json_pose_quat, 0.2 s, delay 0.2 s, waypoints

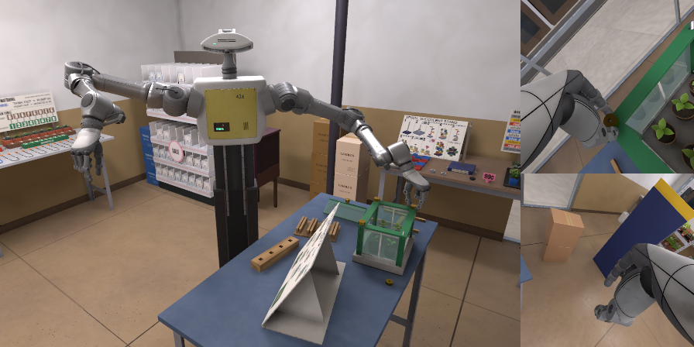R 520 -453 441, 0 0 -100, 98 -21 0, 21, tips 14 24 134, 17 77 136, 7 47 80, -11 43 71. L 380 734 181, -2 1 -100, -83 -56 1, 9, tips 16 -32 134, 19 -67 136, 7 -47 72, -11 -45 64. Base. Camera 1614 0 851, -93 7 -37, 9 100 -2
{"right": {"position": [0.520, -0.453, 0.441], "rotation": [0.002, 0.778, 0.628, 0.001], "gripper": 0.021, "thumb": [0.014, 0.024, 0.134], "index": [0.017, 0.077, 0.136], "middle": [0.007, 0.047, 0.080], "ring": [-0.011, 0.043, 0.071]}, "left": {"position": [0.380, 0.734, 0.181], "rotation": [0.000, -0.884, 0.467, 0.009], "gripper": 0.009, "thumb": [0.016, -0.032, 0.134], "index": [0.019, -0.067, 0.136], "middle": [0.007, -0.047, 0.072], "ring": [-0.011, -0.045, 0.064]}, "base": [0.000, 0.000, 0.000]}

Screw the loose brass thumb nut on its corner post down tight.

{"right": {"position": [0.521, -0.453, 0.440], "rotation": [0.000, 0.782, 0.623, 0.002], "index": [0.017, 0.078, 0.135]}, "left": {"position": [0.379, 0.735, 0.181], "rotation": [-0.003, -0.730, 0.683, 0.004], "gripper": 0.000, "thumb": [0.017, -0.052, 0.128], "index": [0.021, -0.044, 0.128], "middle": [0.007, -0.048, 0.068], "ring": [-0.011, -0.046, 0.061]}}
